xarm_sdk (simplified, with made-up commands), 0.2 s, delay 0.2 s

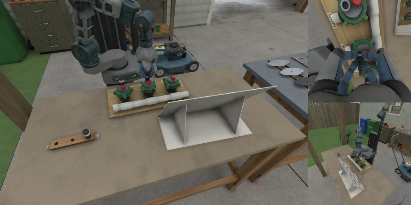R 344 144 154, 0 -1 -100, 49 -87 1, 21, tips 0 -20 156, 21 0 157, 0 21 156, -20 0 156. Base. Camera 1021 -12 647, -67 19 -72, 28 96 -1
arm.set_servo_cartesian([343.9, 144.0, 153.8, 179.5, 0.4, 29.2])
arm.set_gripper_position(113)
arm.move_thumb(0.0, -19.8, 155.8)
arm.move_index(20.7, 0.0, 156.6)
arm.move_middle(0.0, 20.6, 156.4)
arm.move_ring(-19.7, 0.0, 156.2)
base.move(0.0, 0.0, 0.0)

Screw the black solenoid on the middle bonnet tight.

arm.set_servo_cartesian([344.7, 144.8, 154.7, 179.7, -0.1, 15.0])
arm.set_gripper_position(34)
arm.move_thumb(0.0, -11.6, 152.2)
arm.move_index(4.7, 0.0, 149.2)
arm.move_middle(0.0, 5.4, 148.9)
arm.move_ring(-5.2, 0.0, 148.7)
base.move(0.1, 0.0, 0.0)
